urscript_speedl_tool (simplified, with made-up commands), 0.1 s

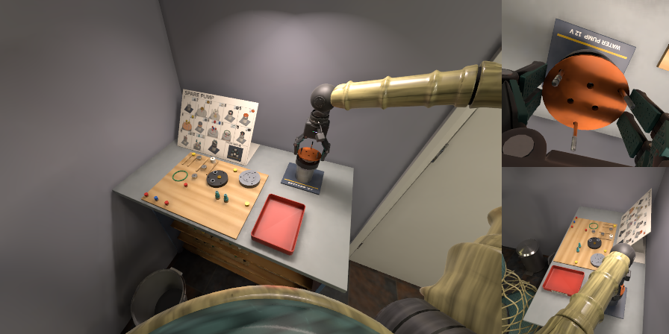R 241 491 613, 0 100 0, -93 0 37, 95. Base. Head -13 43. Camera 1521, 0 68 73, 100 0 0

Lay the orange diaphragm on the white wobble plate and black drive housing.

speedl(in_tool([0.001, 0.001, 0.041, 0.00, 0.00, 0.00]), a=5)
rq_move(44)
set_base([0.000, 0.000, 0.00])
set_head([0.00, 0.00])
